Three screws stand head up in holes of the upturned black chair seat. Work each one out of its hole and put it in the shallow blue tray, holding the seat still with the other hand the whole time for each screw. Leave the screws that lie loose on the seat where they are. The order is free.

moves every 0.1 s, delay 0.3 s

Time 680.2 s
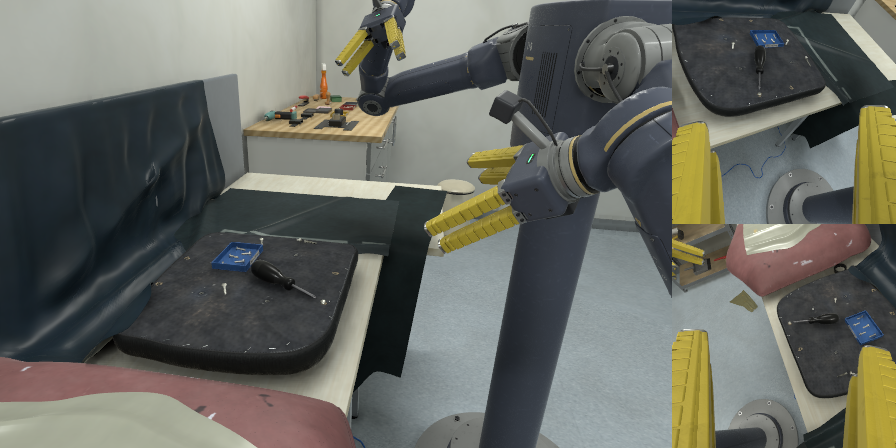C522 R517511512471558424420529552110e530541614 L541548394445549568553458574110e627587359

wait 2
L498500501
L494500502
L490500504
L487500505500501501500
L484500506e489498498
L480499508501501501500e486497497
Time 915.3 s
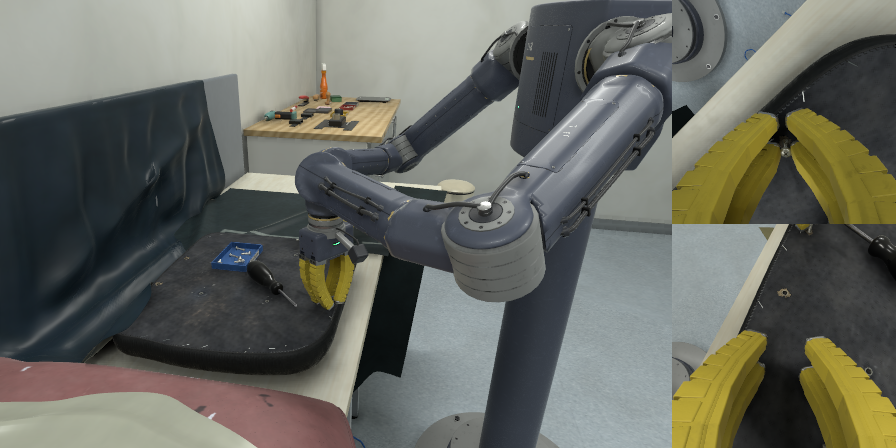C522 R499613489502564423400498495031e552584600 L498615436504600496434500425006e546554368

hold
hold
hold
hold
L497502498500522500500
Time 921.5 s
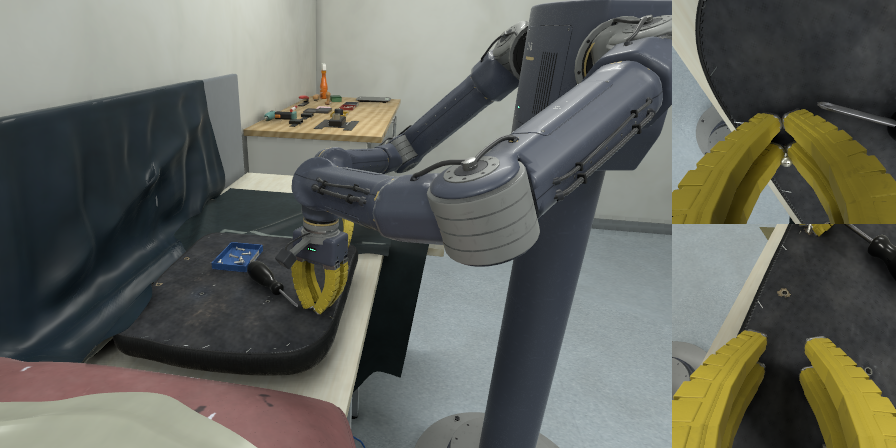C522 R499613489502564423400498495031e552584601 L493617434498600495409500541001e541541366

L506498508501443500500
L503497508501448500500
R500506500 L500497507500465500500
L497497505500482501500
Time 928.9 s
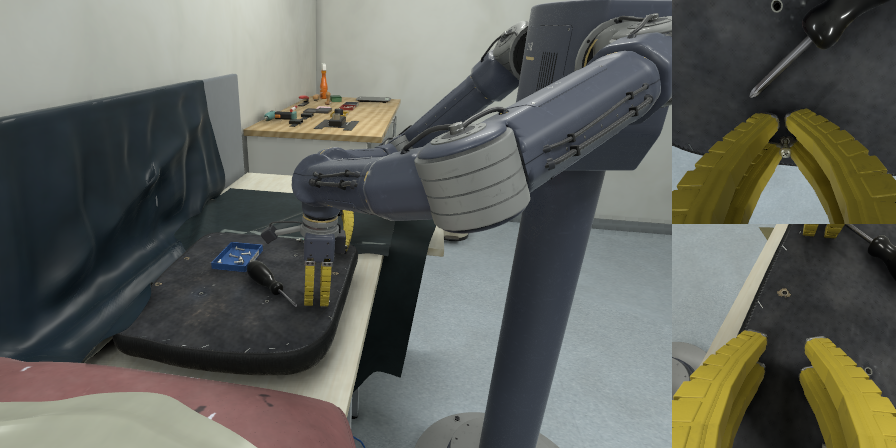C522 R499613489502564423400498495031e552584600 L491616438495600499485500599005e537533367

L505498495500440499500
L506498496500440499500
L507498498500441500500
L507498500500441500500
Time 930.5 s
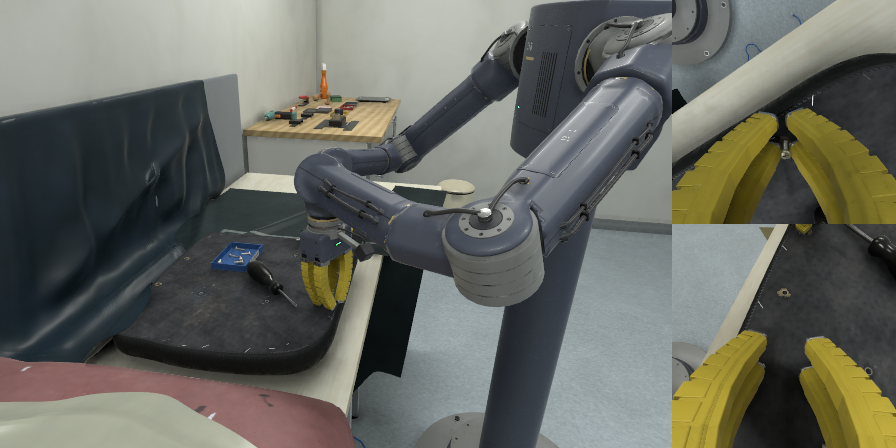C522 R499613489502564423400498495031e552584600 L498615436505600497440500420006e546554369

hold
hold
hold
hold
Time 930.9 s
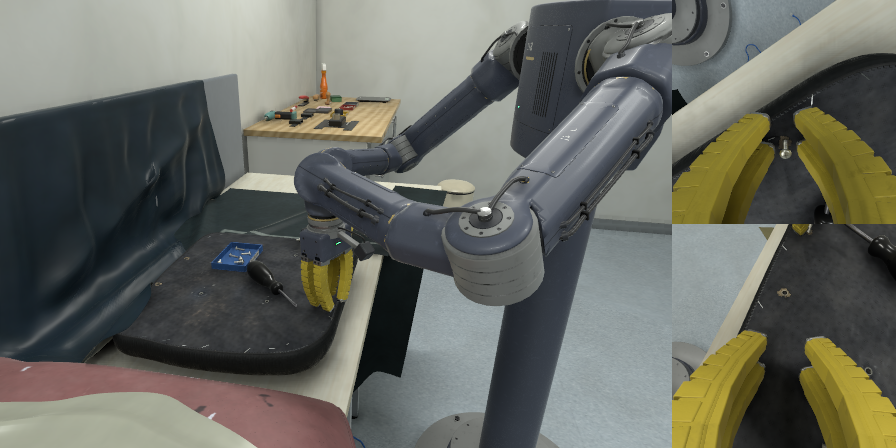C522 R499613489502564423400498495031e552584600 L498615436504600496439500421021e546554369

L497503498500522500500
L494504497500544500500
L493502496500554500500
L493501498500558500500
L492500499501560500500
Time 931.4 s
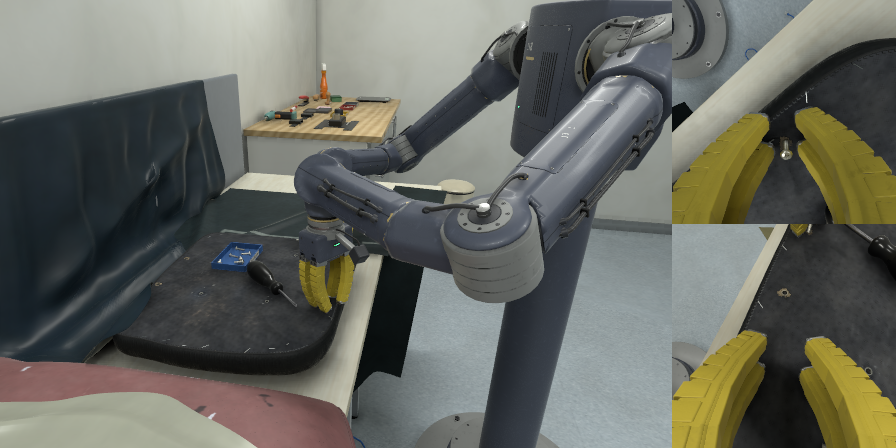C522 R499613489502564423400498495031e552584600 L497616435504600496423500436020e546553368

L492500501501559500500
L493500502500559500500
L493500504500560500500
L494499505500560500500
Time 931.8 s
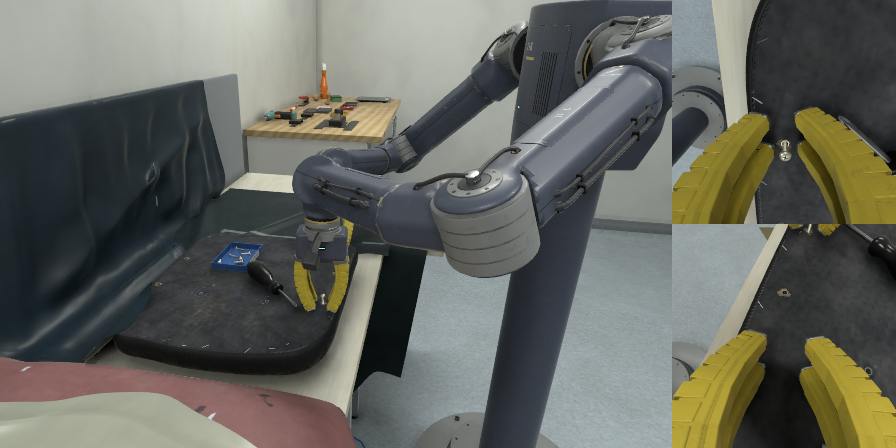C522 R499613489502564423400498495031e552584600 L493616435498600495404500528020e541542367

L496500506500559500500e491480502
L497500508500559500500
L498500508500560500500
L500500507501559499500
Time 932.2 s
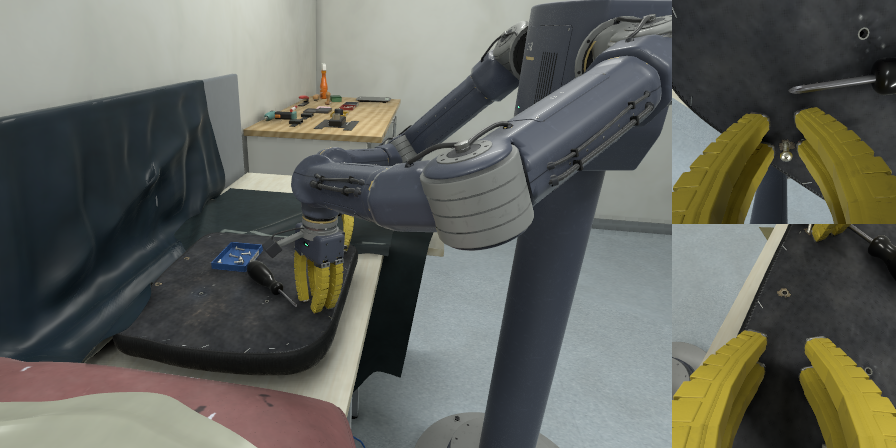C522 R499613489502564423400498495031e552584600 L491616437495600498461500592020e538534367

L502500507500559499500
L504500506500560500500
L505499505500560500500
L506499504501559500500
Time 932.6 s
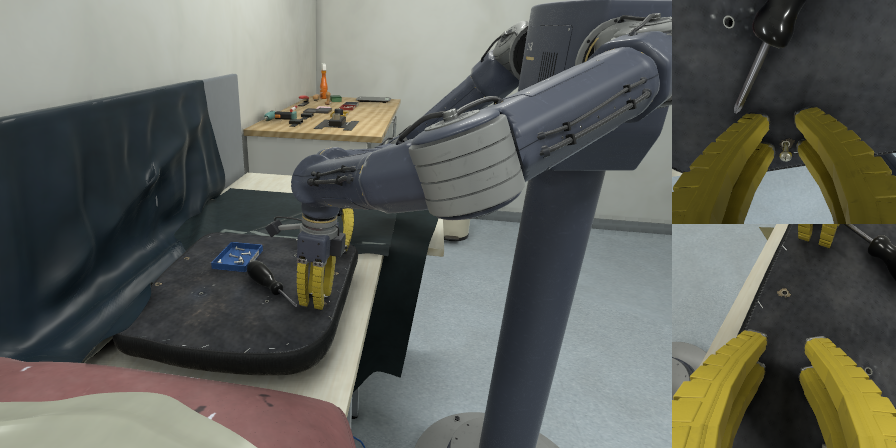C522 R499613489502564423400498495031e552584600 L491616440495600502547500588020e534527369

L506500504500560499500
L507501501500560499500
L507500499500559500500
L507500497500559500500
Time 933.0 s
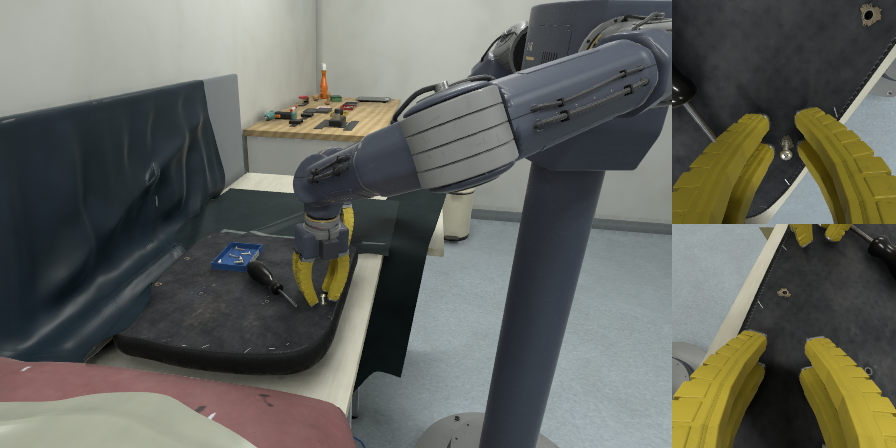C522 R499613489502564423400498495031e552584600 L493616442498600505596501529020e533522370

L506501497500560499500
L505501495500560499500
L504500493500559500500e493481509
L503500493500556500500
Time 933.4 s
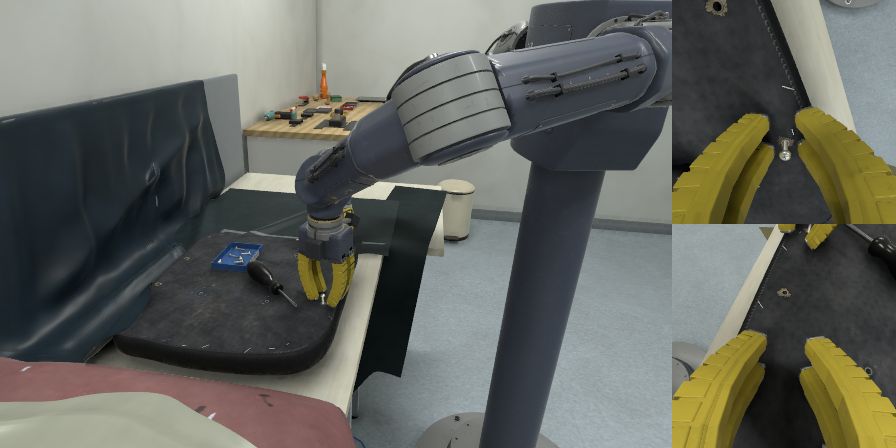C522 R499613489502564423400498495031e552584600 L497616441503600504576500435020e529513373

L501500494499551500479
L500500496499535499500
L500500498500518499500
hold
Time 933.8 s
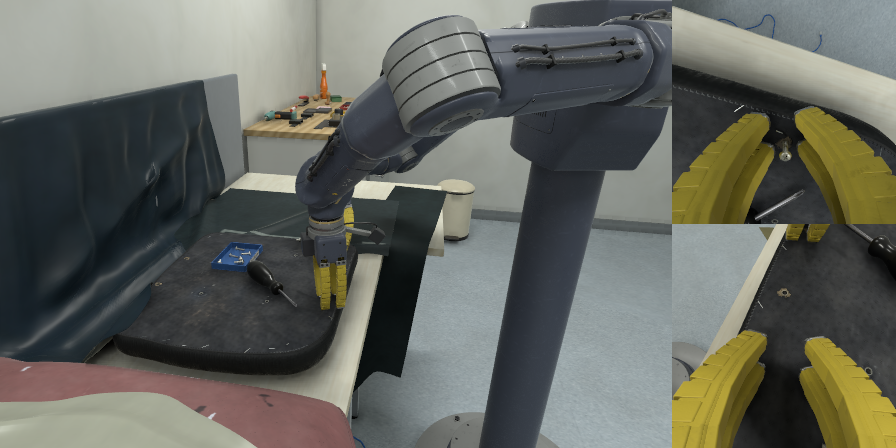C522 R499613489502564423400498495031e552584600 L498616439505600501512500401020e528507375

hold
hold
hold
hold
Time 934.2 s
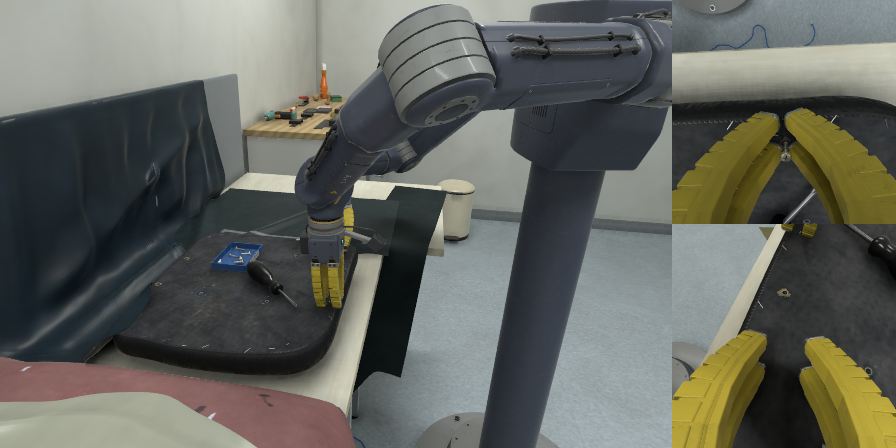C522 R499613489502564423400498495031e552584600 L498616438505600500487500401004e526505377

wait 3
L499498500
hold
hold
L499498503500479501500
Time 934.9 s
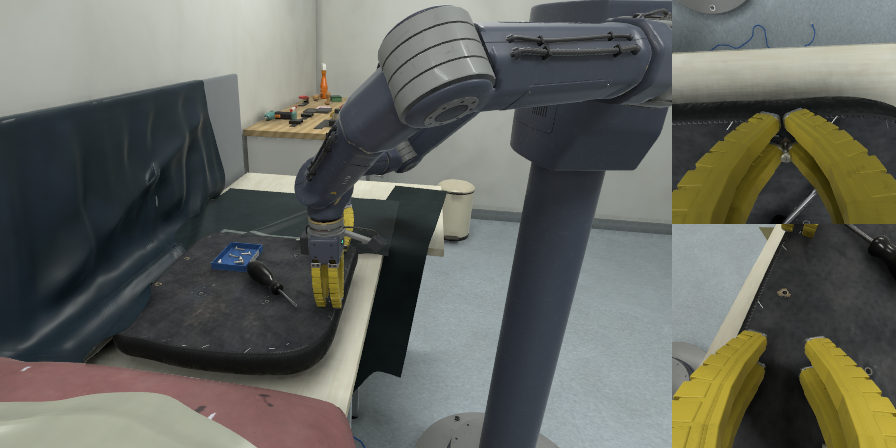C522 R499613489502564423400498495031e552584600 L498617438505600499487500401003e526505377

L499498506500456501500
L497498507500445500500
L496498507500442500500
L494498506500441501500
